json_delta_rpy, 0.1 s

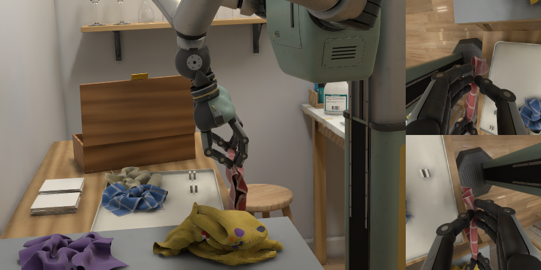R 283 -13 149, -31 6 -95, -93 16 32, 0, tips 0 -6 147, 23 10 147, 0 11 147, -23 10 147. L 315 145 149, -33 6 -94, 93 -17 -33, 0, tips 0 10 144, 23 -10 147, 0 -7 146, -23 -10 147. Base. Camera 665 1471 511, -21 -95 -22, -97 22 -5

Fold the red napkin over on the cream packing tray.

{"right": {"position": {"x": -6.9, "y": 1.3, "z": -2.8}, "rotation": {"roll": 0.5, "pitch": 1.8, "yaw": 0.0}}, "left": {"position": {"x": -6.9, "y": 1.4, "z": -2.8}, "rotation": {"roll": 0.5, "pitch": 1.9, "yaw": 0.0}}}
